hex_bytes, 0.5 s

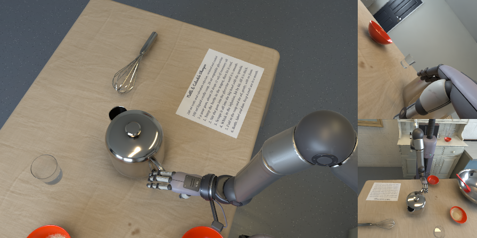R -3 872 242, -49 86 13, -84 -50 20, 81, tips 13 -10 103, 18 89 104, 3 90 105, -9 93 101. Camera 1692, 3 89 46, 100 -3 0

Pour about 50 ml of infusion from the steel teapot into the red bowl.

4F56316F48207417700008008008008008008008008008007F37E6809
